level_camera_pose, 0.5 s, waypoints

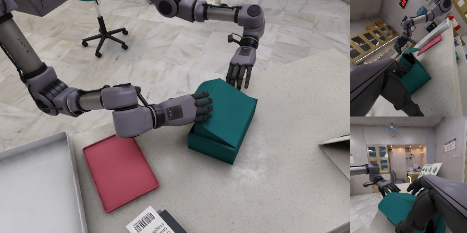R 14 578 558, 35 64 69, 92 -39 -11, 81, tips 15 -1 124, 25 94 125, 5 95 125, -15 95 122, -38 94 107. L 172 666 720, -11 90 -43, 44 43 79, 96, tips 15 12 123, 26 -108 124, 5 -107 125, -16 -107 122, -40 -102 103. Base. Camera 1487, -5 75 66, 100 6 0
R504645390535564569592461489081t500500500i500500500m500500500r500500500l500500500 L543666430489590457544543579096t500500500i500500500m500500500r500500500l500500500 B500500500

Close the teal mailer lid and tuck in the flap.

R501651389562557554566425503081t500499500l500501500 L543668430490590457544543579096t500499500i500504501m500502500r501501500
